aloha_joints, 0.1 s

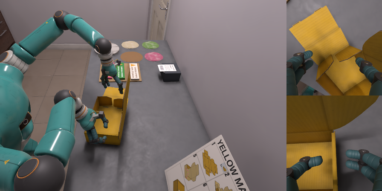R joints 139 68 -91 134 -104 89 24, 488 -148 885, 52 -15 -84, -31 -95 -2, 44, tips 0 -31 130, 12 30 130, -12 30 130. L joints 147 64 -102 98 -67 72 7, 557 110 913, 14 -13 -98, 60 -78 19, 93, tips 0 56 146, 12 -54 146, -12 -54 146. Torso joints 315. Base. Camera 495 -587 1537, 23 68 -69, 97 -25 8
[2.571, 1.120, -1.783, 1.709, -1.163, 1.256, 0.118, 0.74, 0.000, 0.056, 0.146, 0.012, -0.054, 0.146, -0.012, -0.054, 0.146, 2.424, 1.195, -1.583, 2.339, -1.816, 1.548, 0.420, 0.35, 0.000, -0.031, 0.130, 0.012, 0.030, 0.130, -0.012, 0.030, 0.130, 0.315, 0.000, 0.000, 0.000]

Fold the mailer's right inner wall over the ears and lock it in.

[2.560, 1.101, -1.788, 1.630, -1.081, 1.306, 0.252, 0.74, 0.000, 0.056, 0.145, 0.012, -0.055, 0.146, -0.012, -0.055, 0.146, 2.400, 1.235, -1.490, 2.206, -1.545, 1.435, 0.246, 0.35, 0.000, -0.031, 0.130, 0.012, 0.030, 0.130, -0.012, 0.030, 0.130, 0.315, 0.000, 0.000, -0.001]
